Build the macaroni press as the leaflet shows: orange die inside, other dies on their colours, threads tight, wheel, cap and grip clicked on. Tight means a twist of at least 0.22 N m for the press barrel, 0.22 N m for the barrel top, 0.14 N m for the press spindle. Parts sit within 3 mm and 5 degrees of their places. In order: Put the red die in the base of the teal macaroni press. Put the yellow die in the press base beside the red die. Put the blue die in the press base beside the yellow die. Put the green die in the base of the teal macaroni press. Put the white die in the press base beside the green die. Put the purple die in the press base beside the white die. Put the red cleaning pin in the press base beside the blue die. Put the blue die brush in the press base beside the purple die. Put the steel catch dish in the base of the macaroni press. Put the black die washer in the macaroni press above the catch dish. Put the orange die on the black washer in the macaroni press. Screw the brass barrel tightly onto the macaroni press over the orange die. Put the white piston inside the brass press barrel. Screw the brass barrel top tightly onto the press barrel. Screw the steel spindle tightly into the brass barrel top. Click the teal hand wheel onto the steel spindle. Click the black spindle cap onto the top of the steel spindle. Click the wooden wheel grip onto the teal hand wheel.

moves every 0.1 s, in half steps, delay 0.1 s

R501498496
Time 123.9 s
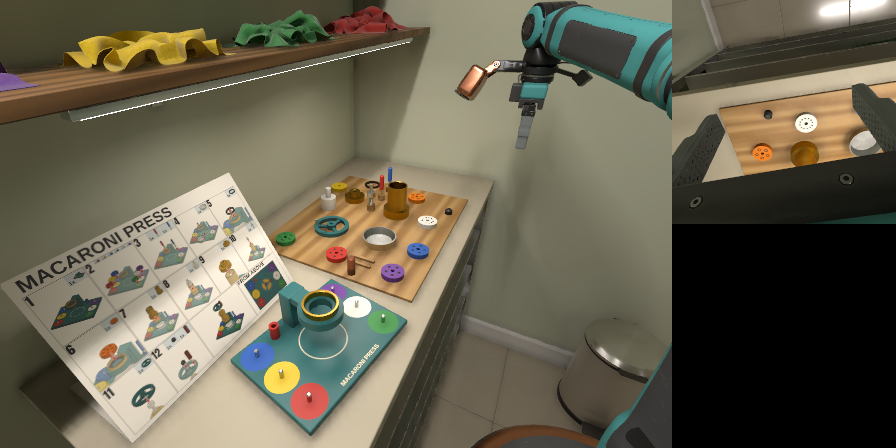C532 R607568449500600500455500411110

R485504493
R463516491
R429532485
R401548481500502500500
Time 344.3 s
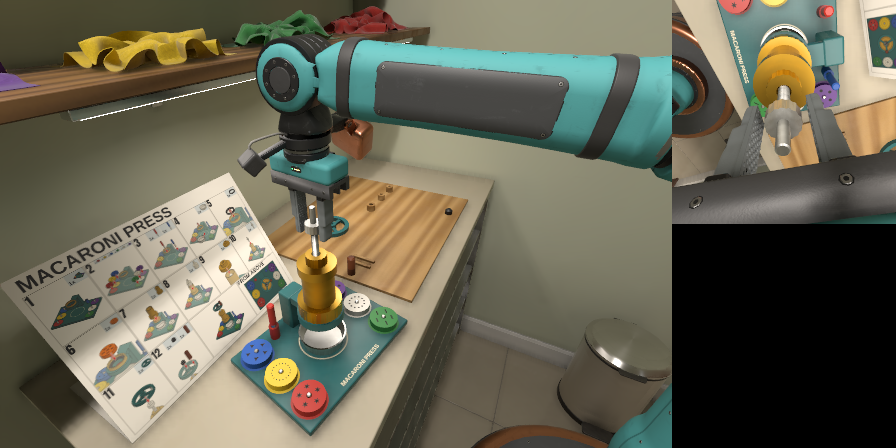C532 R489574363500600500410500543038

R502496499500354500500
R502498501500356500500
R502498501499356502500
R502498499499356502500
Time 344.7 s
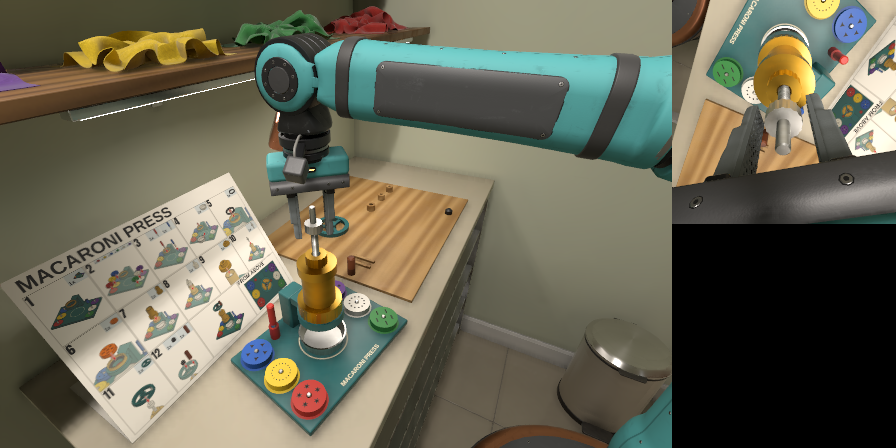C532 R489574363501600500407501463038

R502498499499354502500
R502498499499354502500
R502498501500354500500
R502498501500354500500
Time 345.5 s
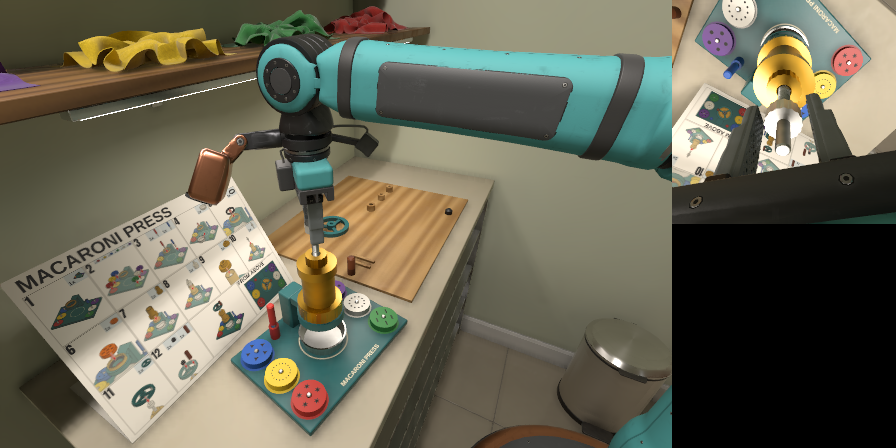C532 R489574363500600501544501410038

R502498501498356499500
R502498501500356500500
R502496499500354500500
R502498499500354500500
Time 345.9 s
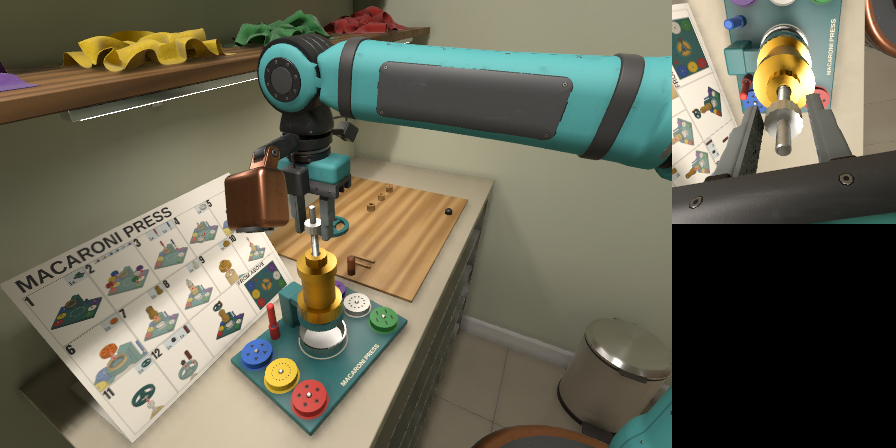C532 R489574363500600500596500471038

R502498499500354500500
R502498501501354498500
R501498498501354498500
R501498498501378498500
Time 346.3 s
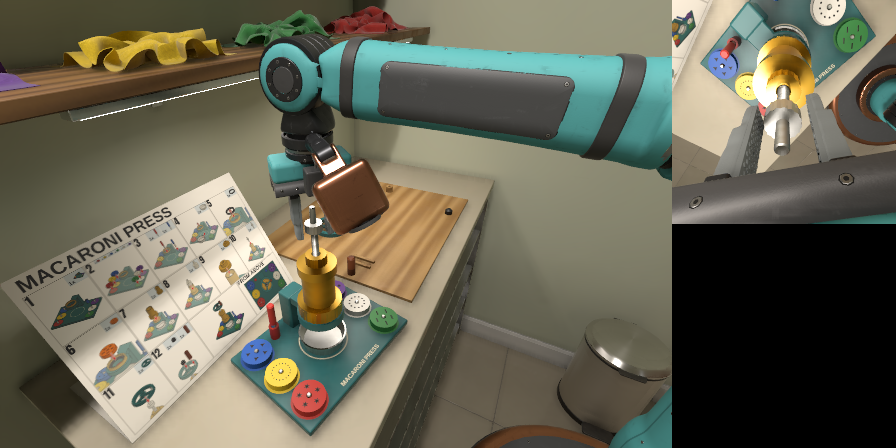C532 R489574363500600500586500551038

R501498498500422500500
hold
hold
R502498499501500498462
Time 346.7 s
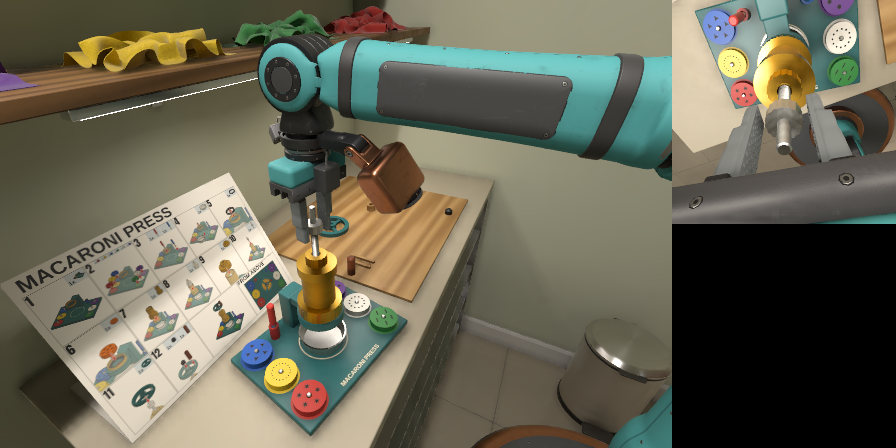C532 R489574363500600500564500577038

hold
hold
hold
R502498501500524500500
R502498501500568500500
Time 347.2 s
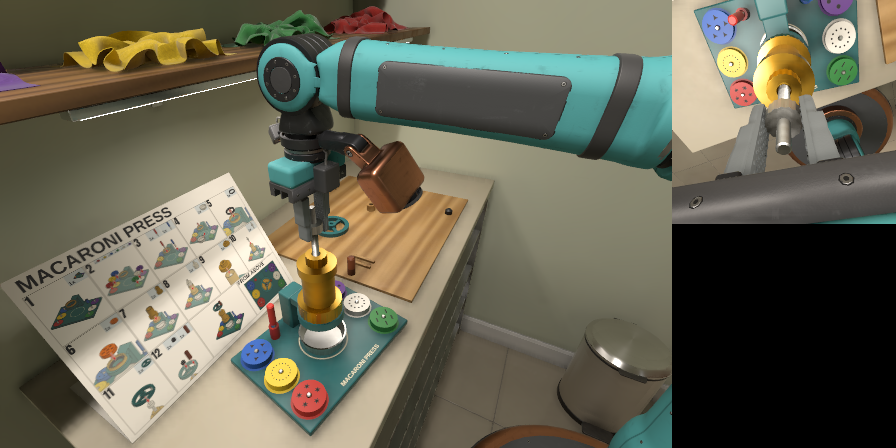C532 R489574363500600500565500576027

R502498501500610500500
R502498499500634500500
R502498499500644500500
R502498499500646500500
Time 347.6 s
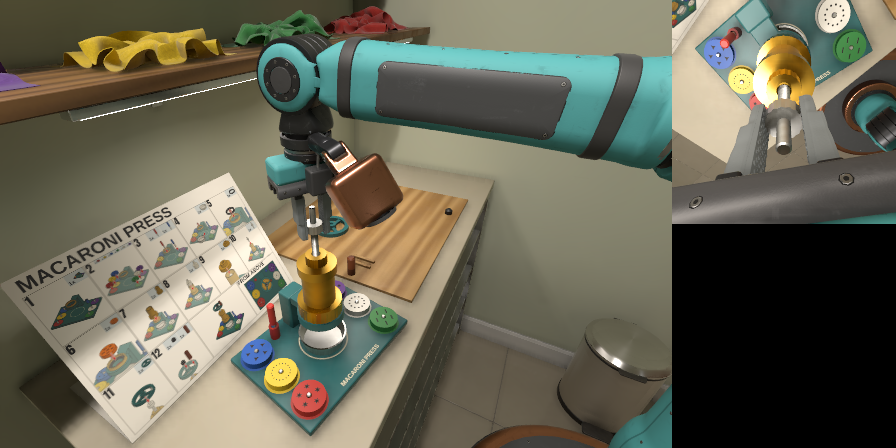C532 R489574363500600500596500528027

R502498501500646500500
R502498501500646500500
R502498501500646500500
R502498499500646500500
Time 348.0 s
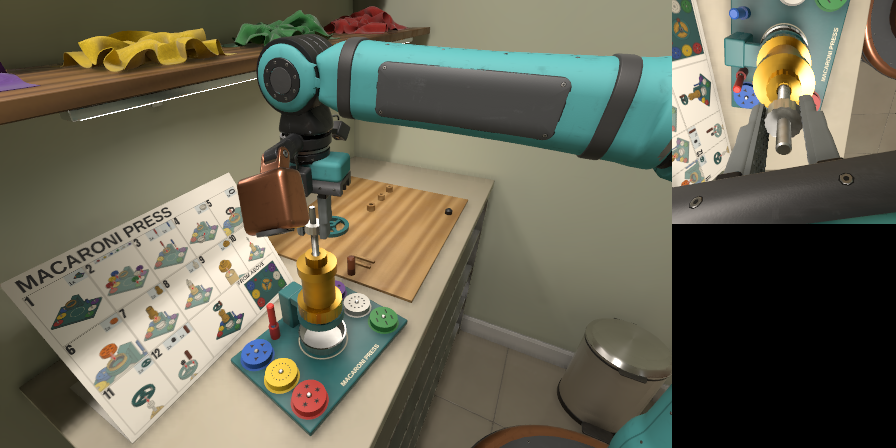C532 R489574363500600500586500448027

R502498499500644500500
R502498499500644500500
R502498499500646500500
R502498499500646500500
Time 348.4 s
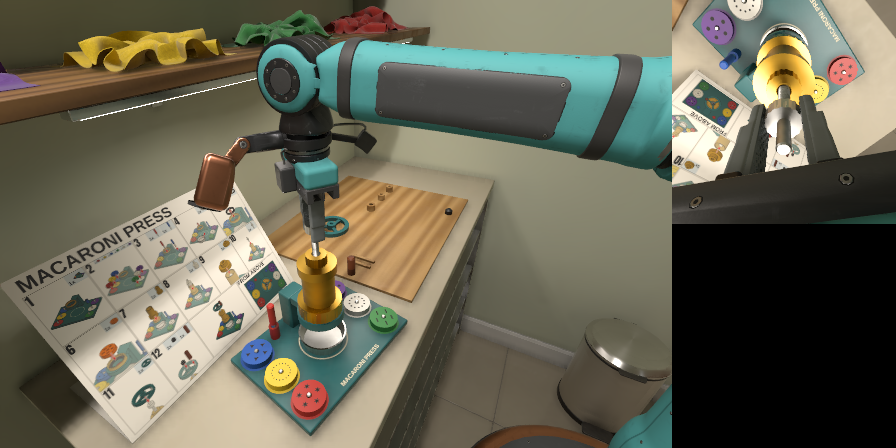C532 R489574363500600500521500402027

R502498499500646500500
R502498499500646500500
R502498499500646500500
R502498499500646500500
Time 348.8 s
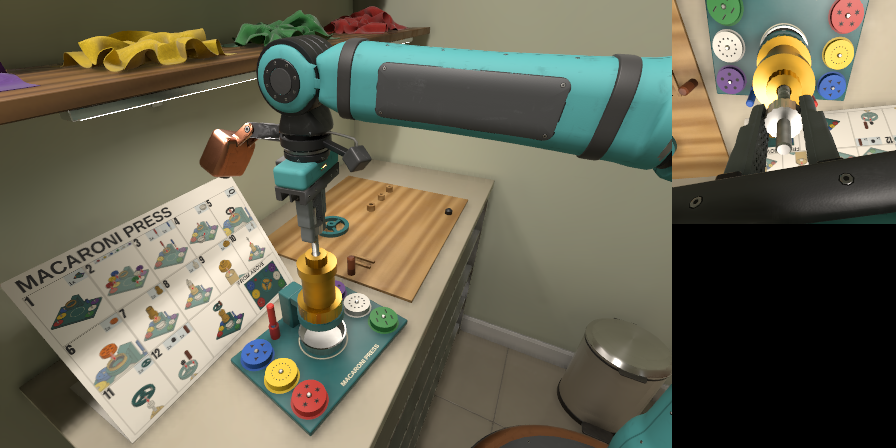C532 R489575363500600500442500418027

R502498499500646500500
R502498499500646500500
R502498499500646500500
R502498499500644500500
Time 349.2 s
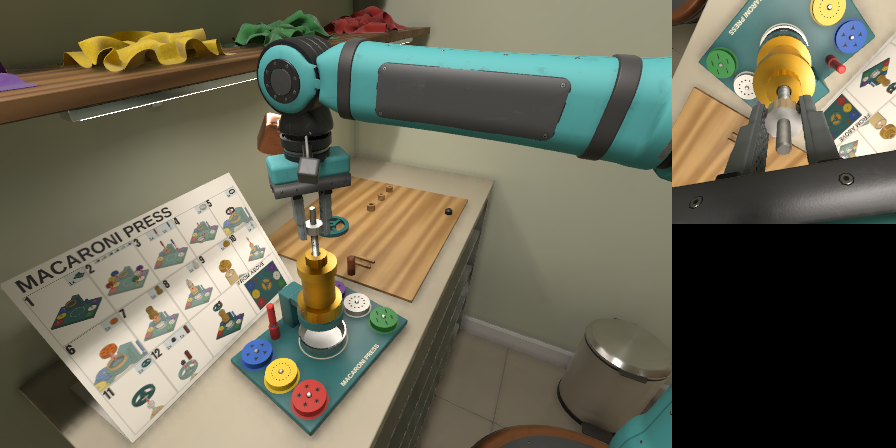C532 R489575363500600500401500487027

R502498499500644500500
R502498499500646500500
R502498499500646500500
R502498499500646500500
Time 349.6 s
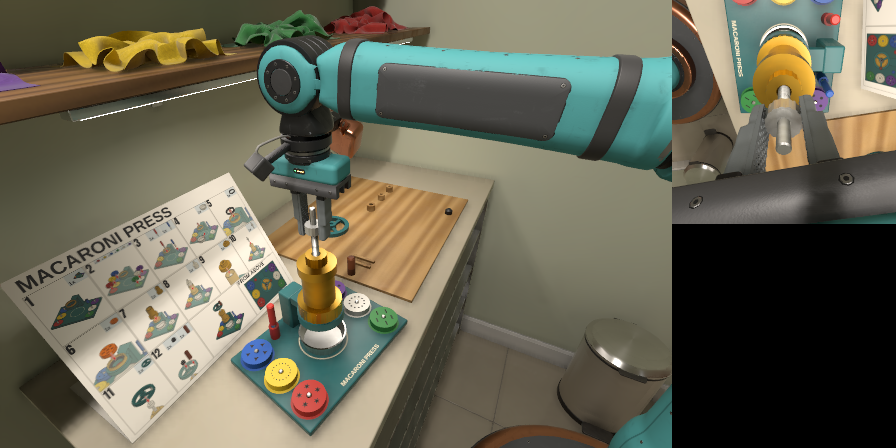C532 R489575363500600500423500564027

R502498499500646500500
R502498499500646500500
R502498499500620500500
R502498499500578500500
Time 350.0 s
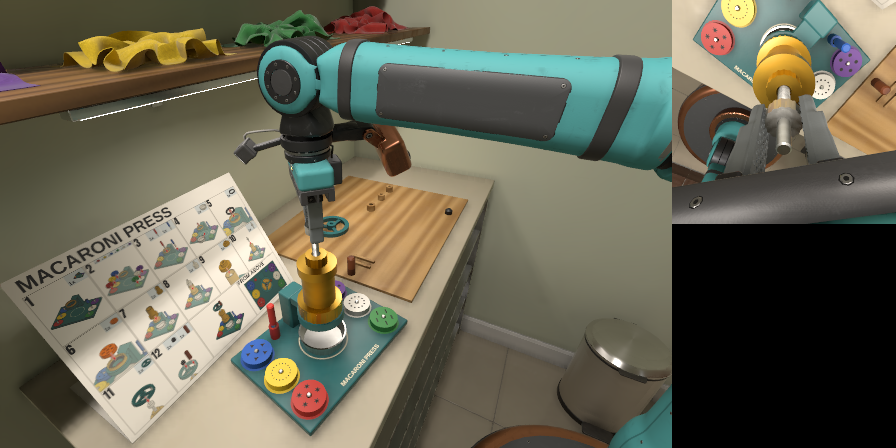C532 R489575363500600500494500600027

hold
hold
hold
hold
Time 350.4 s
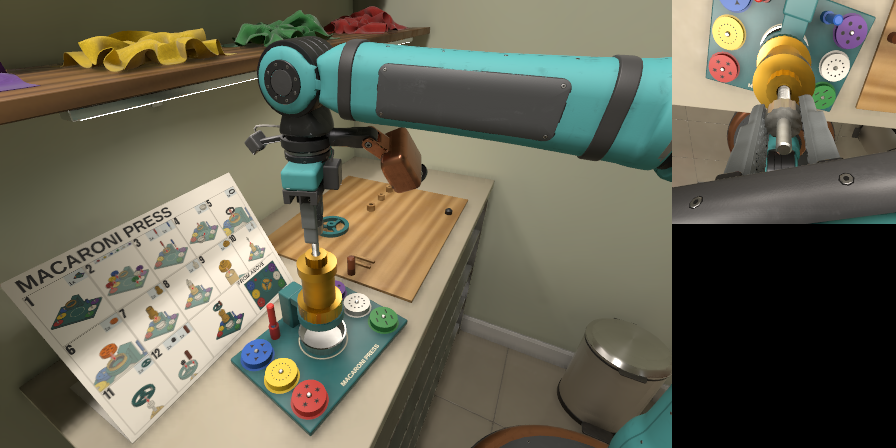C532 R489575363500600500518500598027

R502498499500500500511
hold
hold
hold
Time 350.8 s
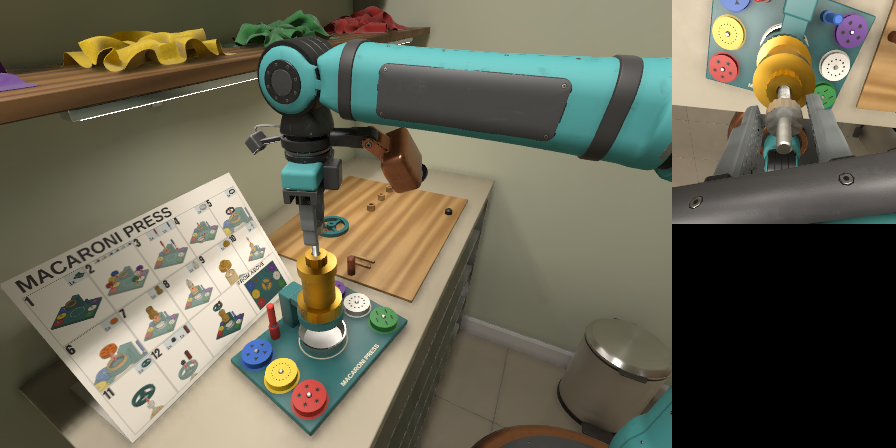C532 R489575363500600500518500598038

R500498500500492500500
R500498500500454500500
R502498501500410500500
R502498499500374500500
R502498499500360500500
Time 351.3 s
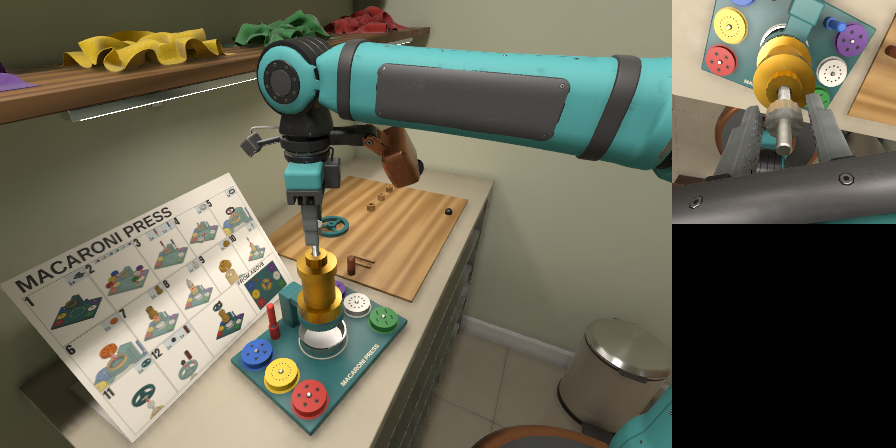C532 R489575363500600500489500599038

R502498499500356500500
R502498499502354501500
R502498499501354502500
R502498499501354502500
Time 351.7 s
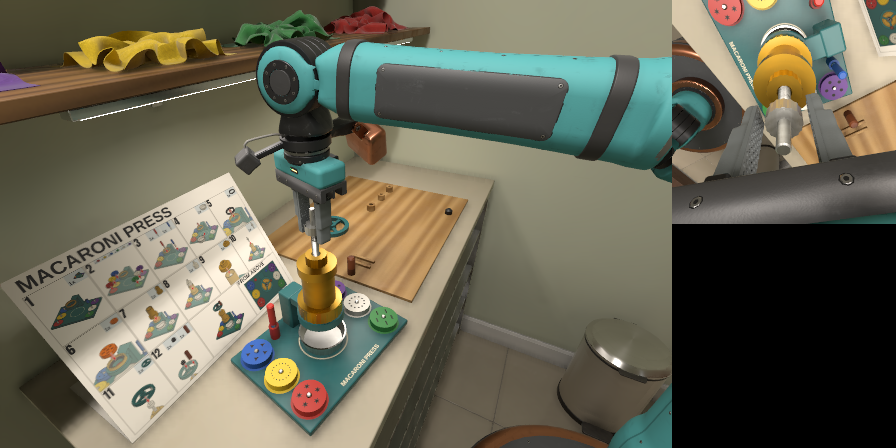C532 R489575363501600500420501561038

R502498499500354500500
R502498501500354500500
R502498501500354500500
R502498501499354502500
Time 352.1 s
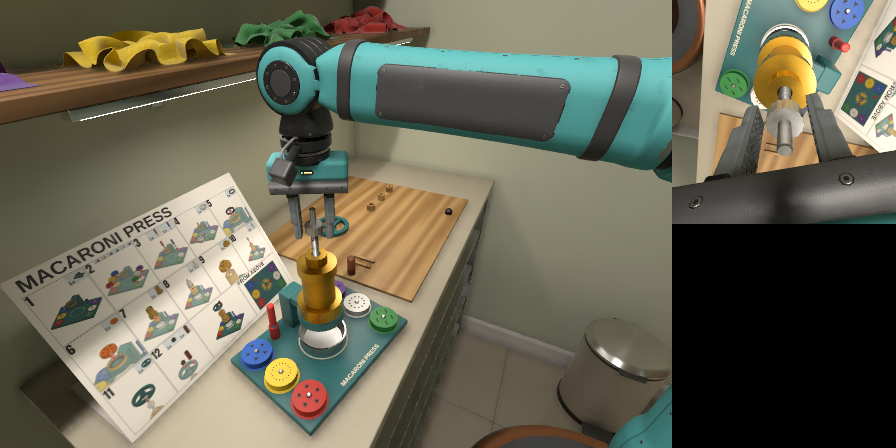C532 R489575363501600500402501483038

R502496499499354502500
R502496499499354502500
R502498499499356502500
R502498499499356502500
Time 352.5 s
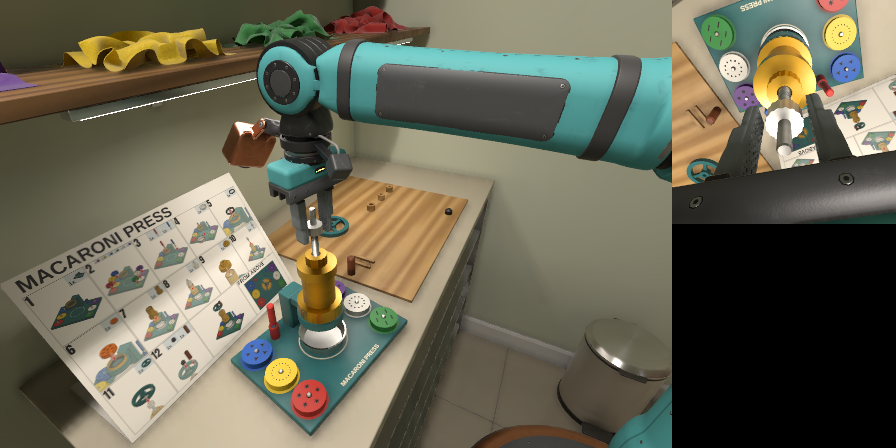C532 R489575363500600500446500416038

R502498499500356500500
R502498501500354500500
R500498500500354500500
R500498500500354500500
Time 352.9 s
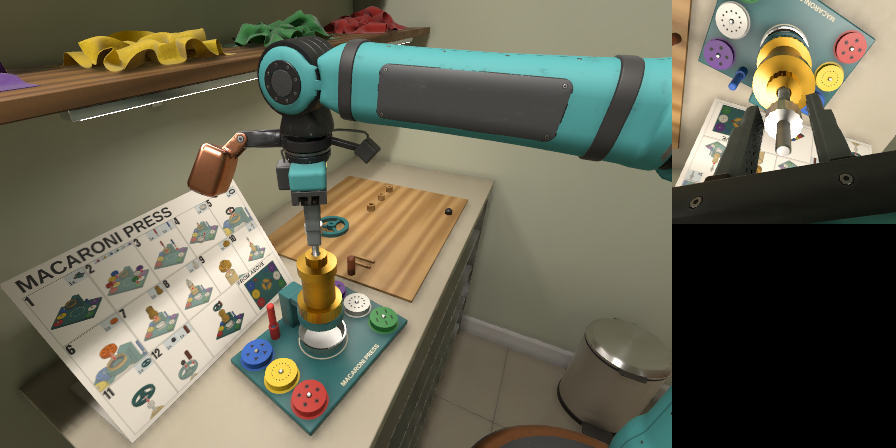C532 R489575363500600501524501403038

R502498499500354500500
R502498499498354499500
R502498499498354499500
R502498501498354499500
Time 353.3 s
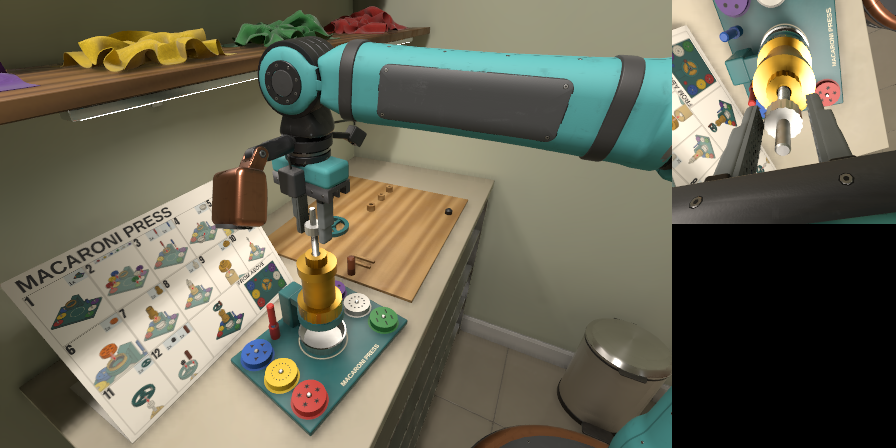C532 R489575363500600500588500452038

R502498501500354500500
R502498499500356500500
R502498499501356498500
R501498498501362498500
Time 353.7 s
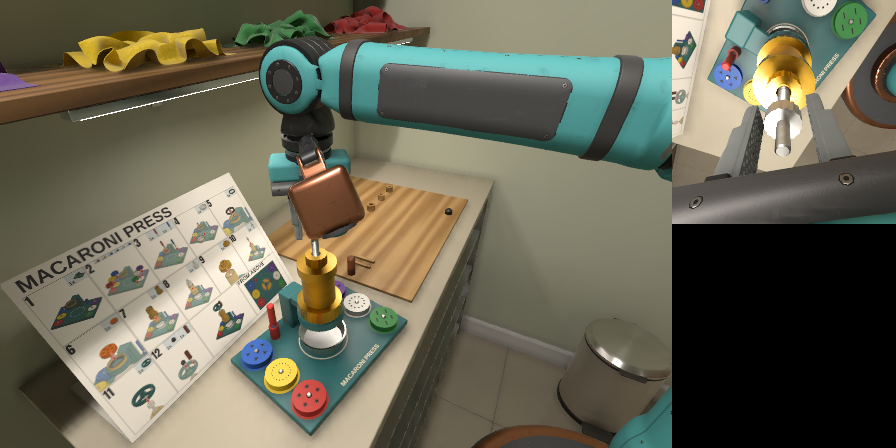C532 R489575363499600499595501532038

R501498498502400499500
R501498498500444500500
hold
R502498501500496500462
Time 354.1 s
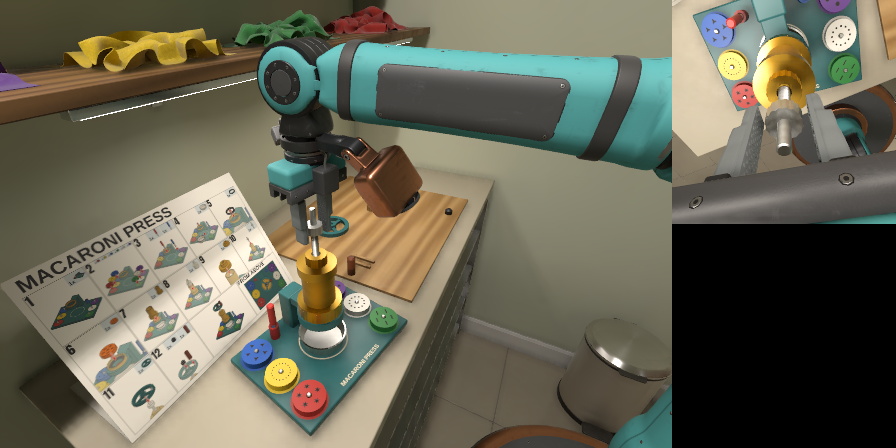C532 R489575363500600500565500576038

R502498501
hold
hold
R502498499500508500500
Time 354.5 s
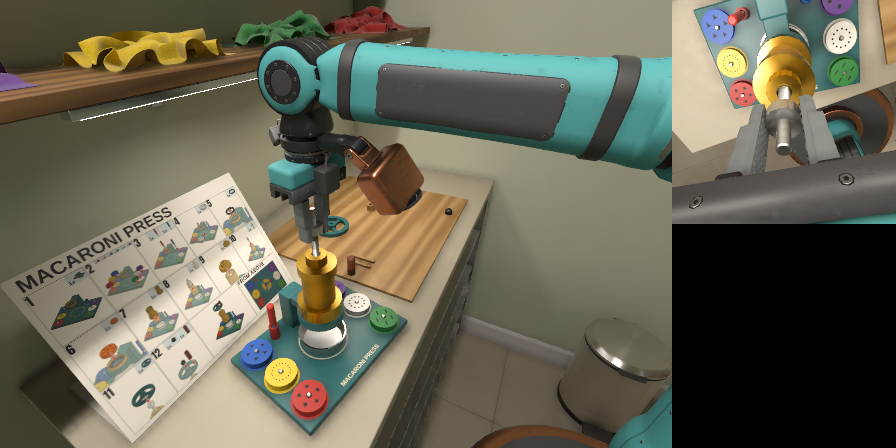C532 R489575363500600499564500576027

R502498499500546500500
R502498499500590500500
R502498499500626500500
R502498499500640500500
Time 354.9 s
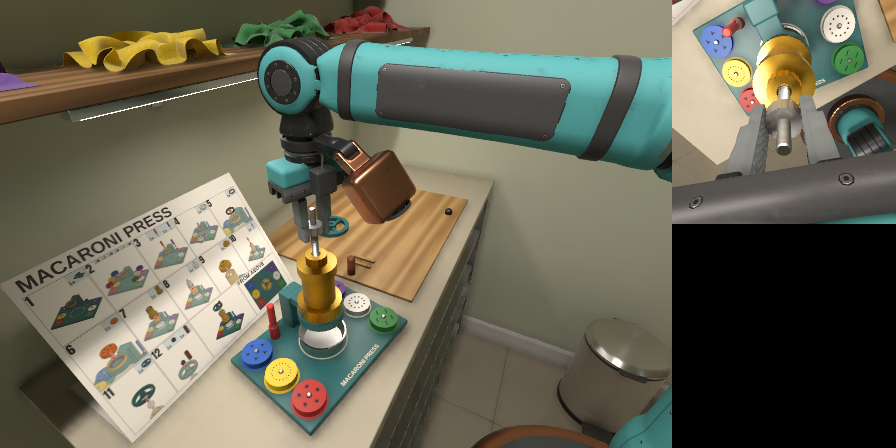C532 R489575363500600500589500546027

R502498499500644500500
R502498499500644500500
R502498499500646500500
R502498499500646500500
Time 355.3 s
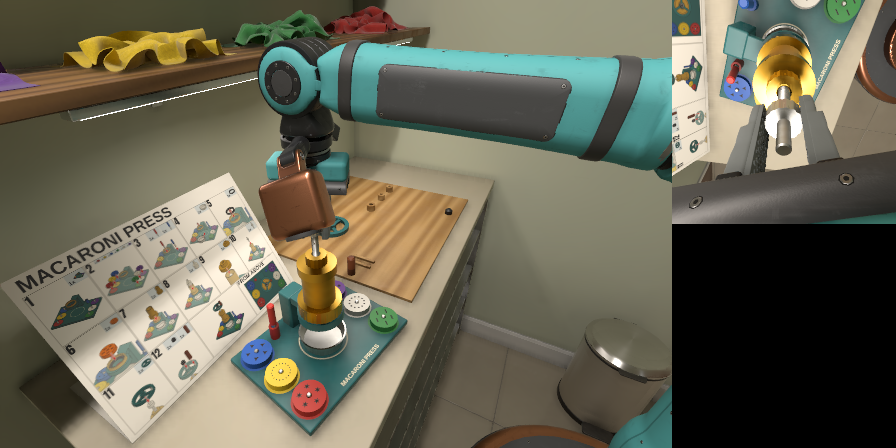C532 R489575363500600500595500467027

R502498499500646500500
R502498499500646500500
R502498499500646500500
R502498499500646500500
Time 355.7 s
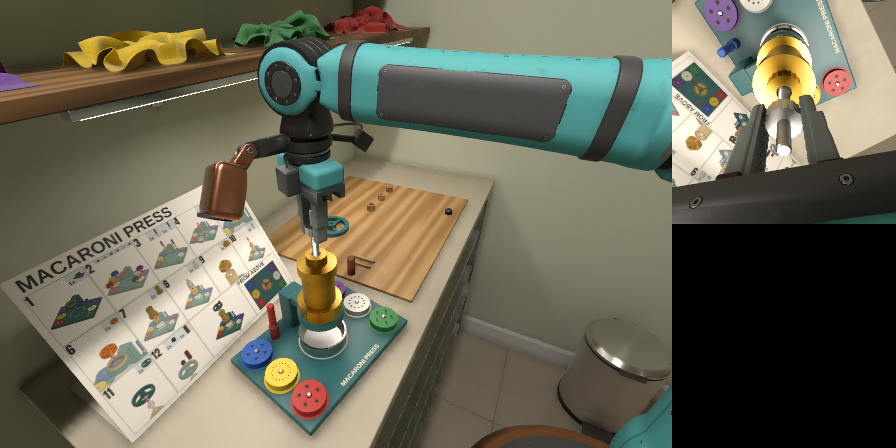C532 R489575363500600500540500408027

R502498499500646500500
R502498499500644500500
R502498499500644500500
R502498499500646500500
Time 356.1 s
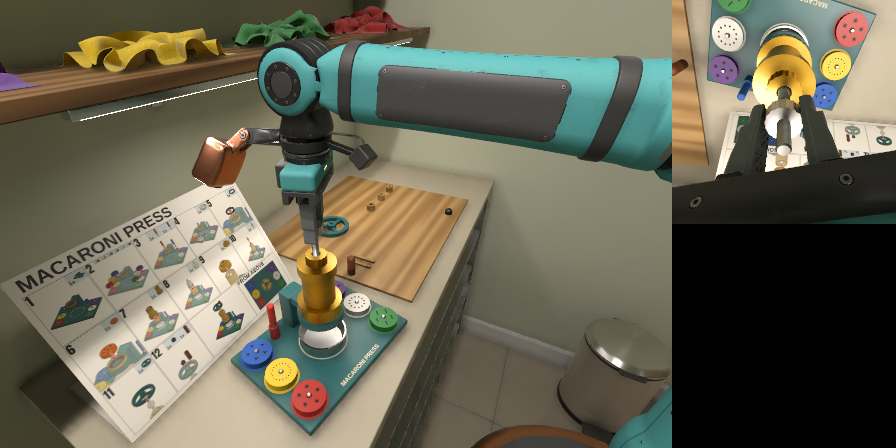C532 R489575363500600500461500408027

R502498499500646500500
R502498499500646500500
R502498499500646500500
R502498499500646500500
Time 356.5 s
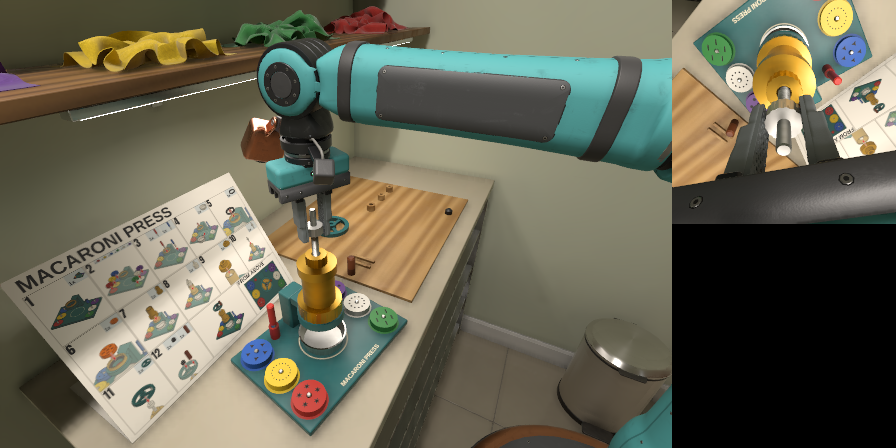C532 R489575363500600500406500467027

R502498499500646500500
R502498499500646500500
R502498499500646500500
R502498499500646500500
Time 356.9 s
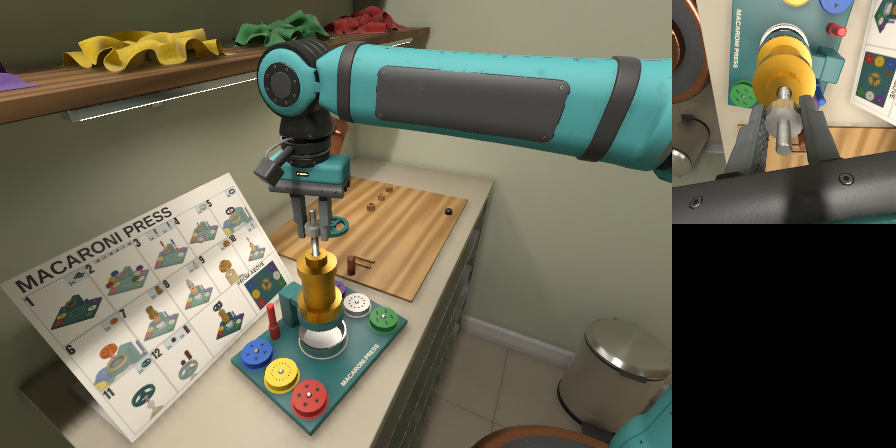C532 R489575363500600500412500547027

R502498499500646500500
R502498499500644500500
R502498499500644500500
R502498499500638500500
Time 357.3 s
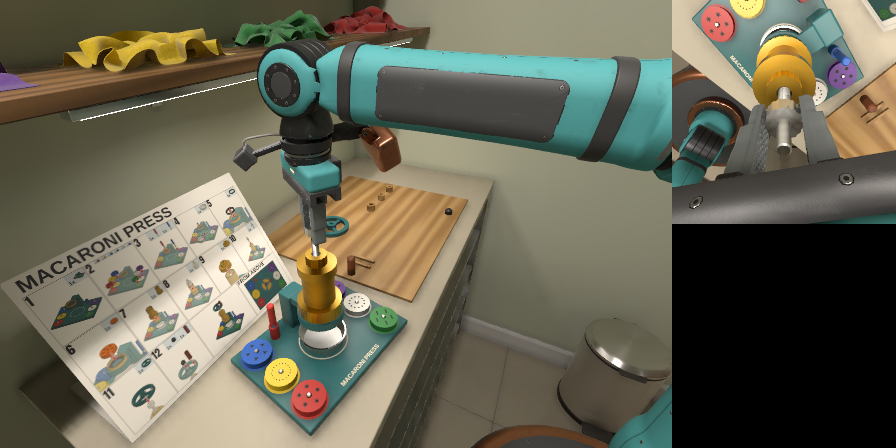C532 R489576363500600500474500596027

R502498499500600500500
R502498499500556500500
hold
hold
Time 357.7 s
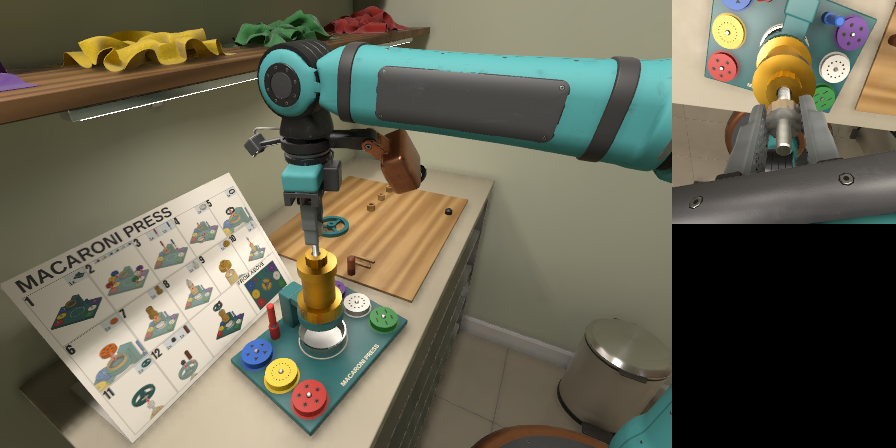C532 R489576363500600500517500599027

hold
hold
R502498499500500500511
hold
hold
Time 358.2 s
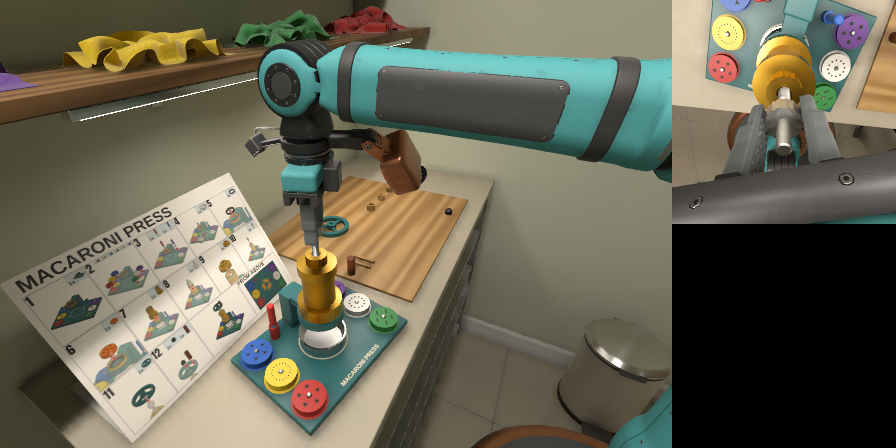C532 R489576363500600500518500598038

hold
R502498501500476500500
R502498501500432500500
R502498501500390500500
R501498498500366500500
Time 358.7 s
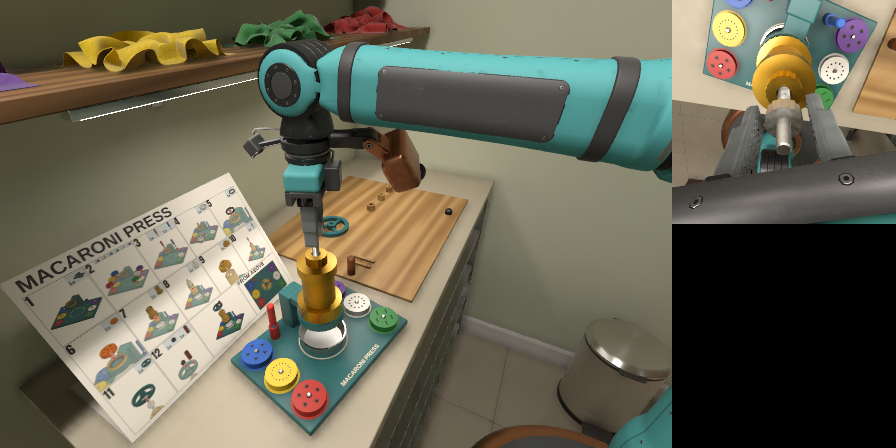C532 R489576363500600499498501600038

R501498498502356501500
R502496499502354501500
R502496499501354502500
R502498499499354502500
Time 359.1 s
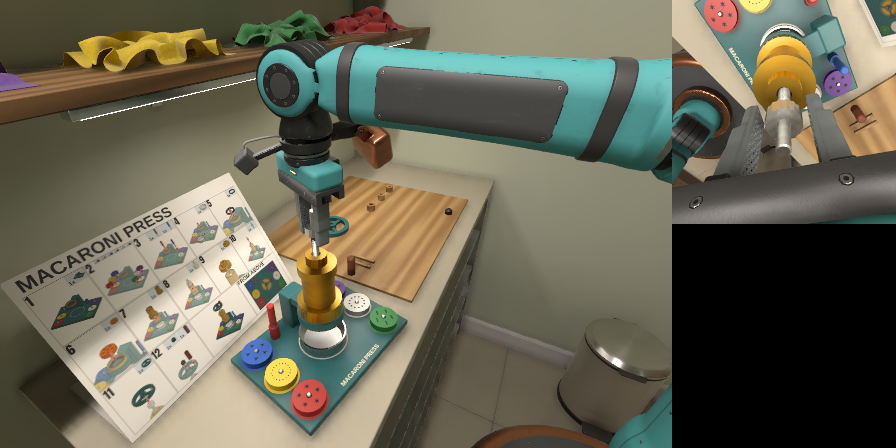C532 R489576363501600500427501568038

R502498499500354500500
R502498501500354500500
R502498501502354501500
R502498501499356502500
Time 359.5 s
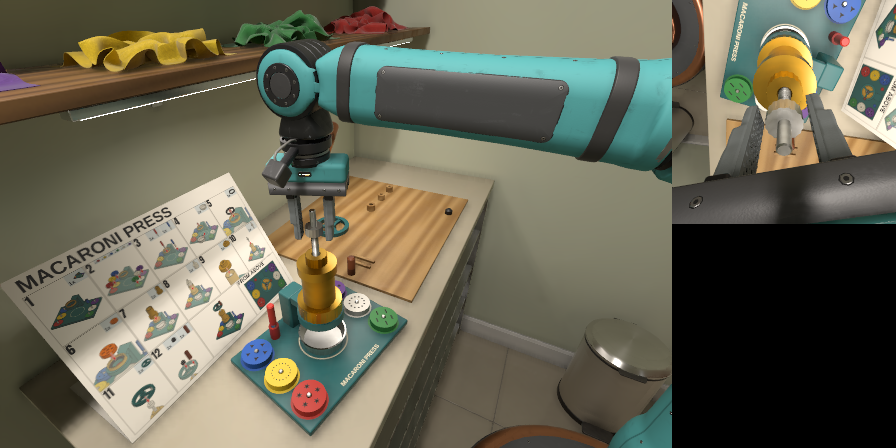C532 R489576363501600500400501493038

R502498499499356502500
R502498499499356502500
R502498499499354502500
R502498499500354500500
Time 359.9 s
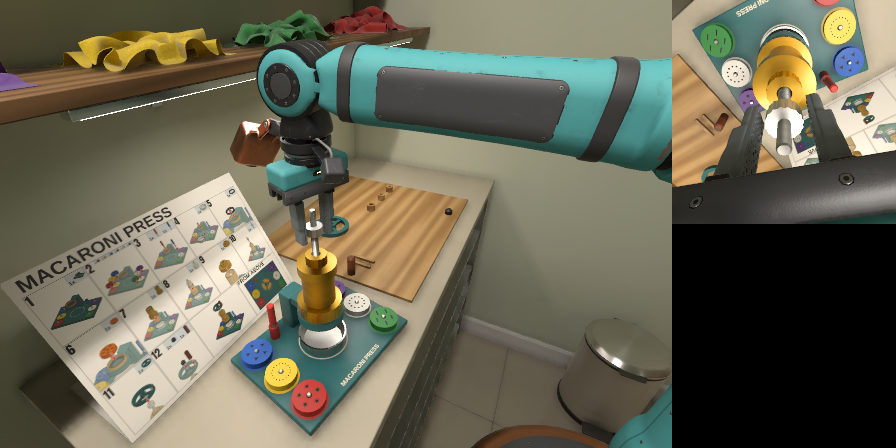C532 R489576363500600500437500422038

R502498499500354500500
R502498499500354500500
R502498501500354500500
R502496501500354500500
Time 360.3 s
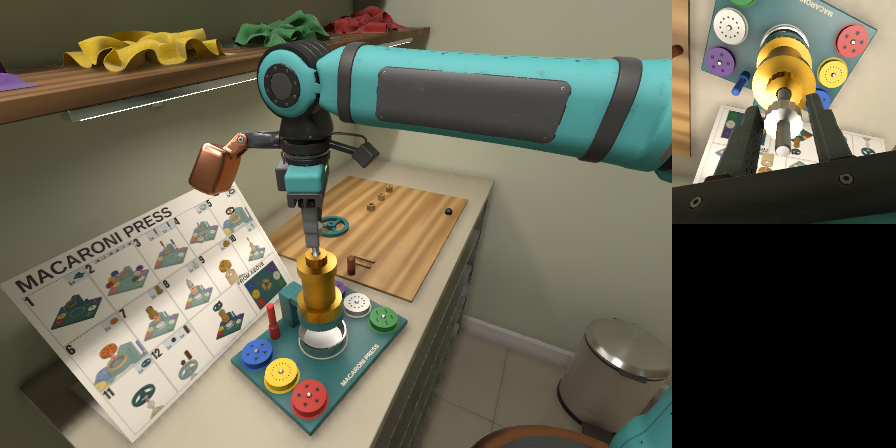C532 R489576363500600501515501401038

R502498501498354499500
R501498498498354499500
R502498499498356499500
R501498498500356500500
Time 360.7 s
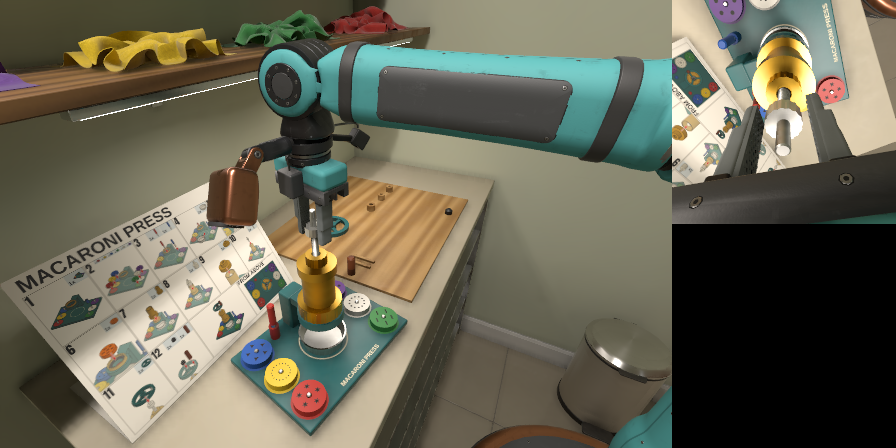C532 R489576363500600500583500444038

R502498499500356500500
R502498501500354500500
R502498501501354498500
R502498501501354498500
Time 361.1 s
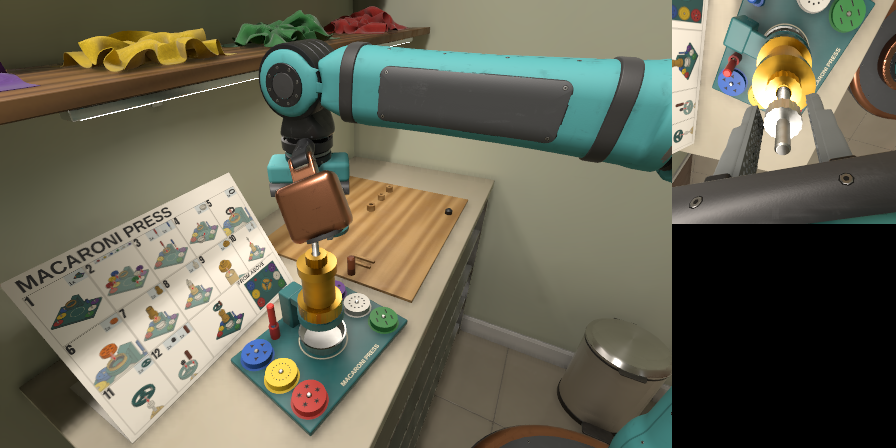C532 R489576363499600500598501522038

R501498498501378498500
R501498498500422500500
hold
hold
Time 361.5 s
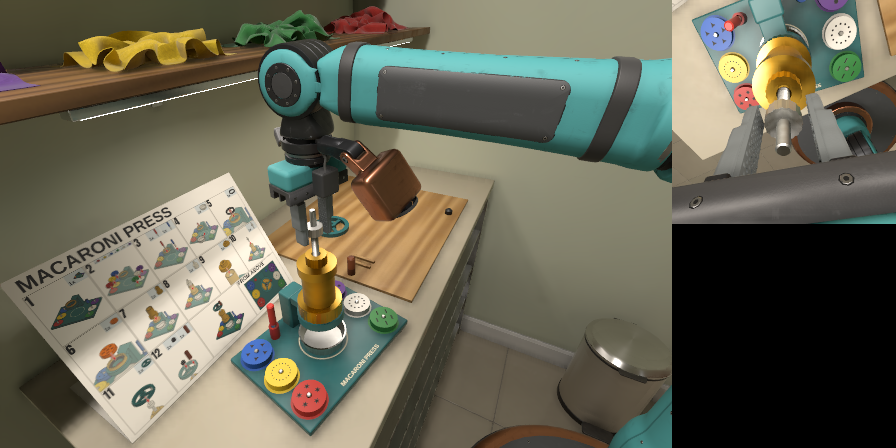C532 R489576363500600500566500575038

R502498499500500500462
hold
hold
hold
